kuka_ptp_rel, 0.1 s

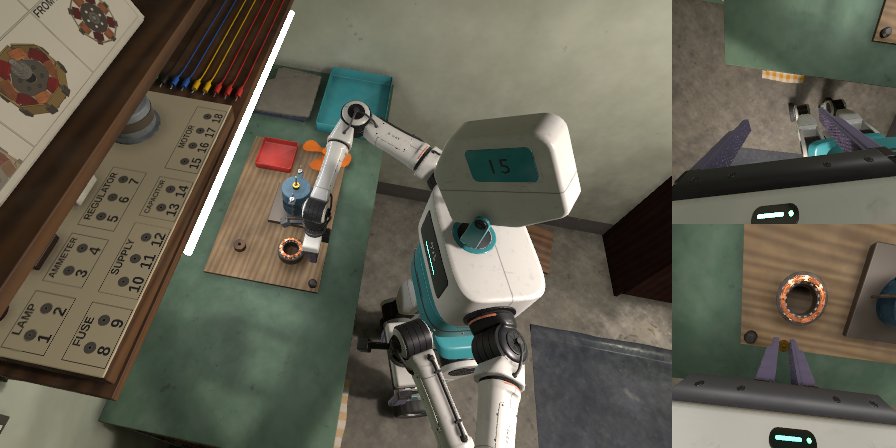R joints 101 41 -111 110 -86 74 -97, 423 -173 913, 0 0 -100, -27 -96 0, 19. L joints 114 67 -83 138 118 -101 75, 272 240 1080, 0 0 -100, 0 -100 0, 128. Torso joints 387. Base. Camera 484 462 2103, -10 -53 -84, -99 9 6

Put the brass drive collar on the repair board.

R: PTP_REL {A1 -1.43, A2 -1.12, A3 -0.48, A4 -0.56, A5 -1.33, A6 -1.10, A7 0.93}
R: GRIP(0.0)
